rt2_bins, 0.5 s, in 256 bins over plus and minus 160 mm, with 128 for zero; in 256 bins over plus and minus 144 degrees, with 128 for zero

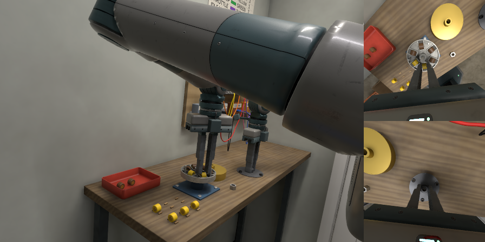R 466 -374 16, 0 0 -100, -3 -100 0, 24. L 493 -65 82, 0 0 -100, -53 -85 0, 17. Base. Camera 125 545 349, 60 -78 -18, -78 -62 9

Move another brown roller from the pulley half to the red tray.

0 128 128 128 128 128 128 255 122 106 150 128 128 106 214 128 128 128
